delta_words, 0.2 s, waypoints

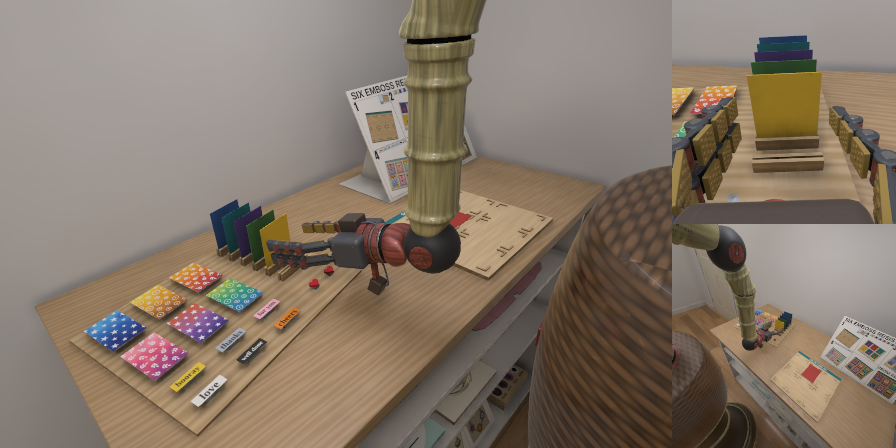R -99 405 667, -80 25 54, 56 0 83, 86. Base. Camera 489, -2 49 87, 100 5 0

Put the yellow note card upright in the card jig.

R down 1 away 3 tipaway 0 B500500500
